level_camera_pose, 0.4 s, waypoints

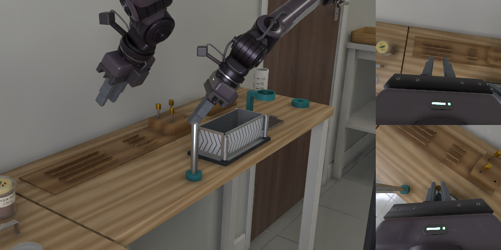R 25 413 1169, -58 81 -4, -6 0 100, 12. L -162 320 1036, -47 82 32, 57 0 82, 24. Base. Camera 503, 1 34 94, 100 -2 0
R506603542442581496494500600012 L460580509453582532557500582024 B500500500

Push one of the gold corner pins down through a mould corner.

R506603542442581496494500600028
